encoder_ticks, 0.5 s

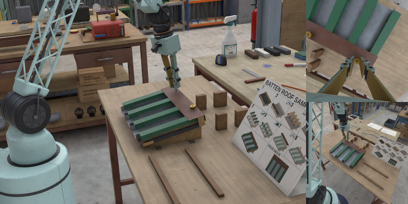R joints 19 27 111 -8 34 -167, 717 -270 159, 11 -13 -99, 44 89 -6, 23. Torso joints 34. Base. Camera -902 -1069 816, 80 46 -38, 47 -88 -6
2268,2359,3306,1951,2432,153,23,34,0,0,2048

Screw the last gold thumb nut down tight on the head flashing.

2271,2361,3314,1952,2415,151,14,34,0,0,2048
